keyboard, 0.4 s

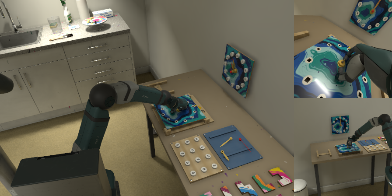R 108 853 962, -8 96 28, 93 -2 36, 17, tips 17 24 107, 17 69 107, 6 44 74. Base. Camera 872, -5 61 79, 100 9 0

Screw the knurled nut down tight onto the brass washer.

> d1 r1 k7 q10 l4
